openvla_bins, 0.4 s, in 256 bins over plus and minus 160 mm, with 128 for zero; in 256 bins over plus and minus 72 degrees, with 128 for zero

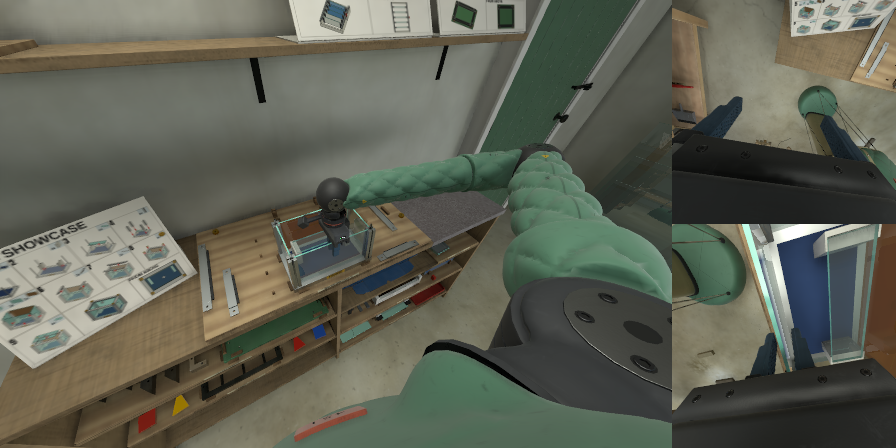R -8 78 706, -1 72 69, -45 -62 64, 22. L -733 48 95, 0 73 69, 89 -31 33, 110. Base. Head -27 43. Camera 1537, 0 -72 -69

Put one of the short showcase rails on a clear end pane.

130 114 116 128 128 128 51 128 128 128 128 128 128 255 128 128 128 128 128
